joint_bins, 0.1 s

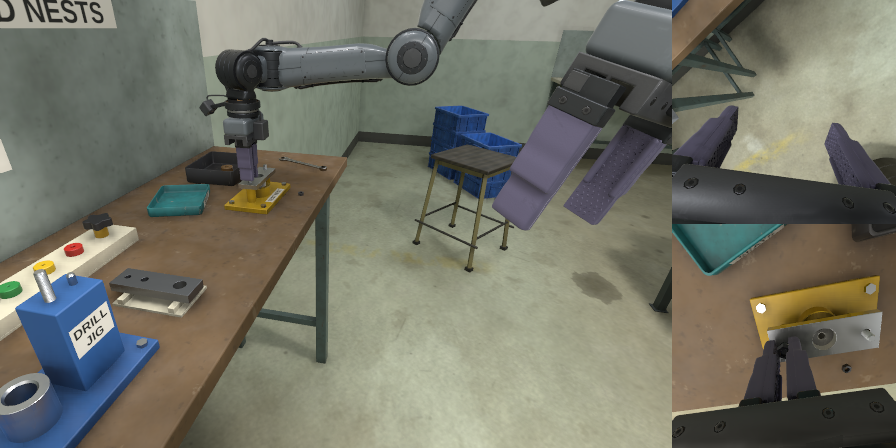R joints 18 14 38 68 -59 -91 -118, 451 -503 76, 0 0 -100, -68 -73 0, 12. L joints 3 4 -22 123 35 -111 80, 426 128 250, 21 -22 -95, -98 -2 -21, 94. Torso joints 624. Camera 703 264 364, -47 -76 -46, -86 52 2

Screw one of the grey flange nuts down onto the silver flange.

128 128 127 127 129 129 128 0 128 128 128 128 128 128 128 255 128
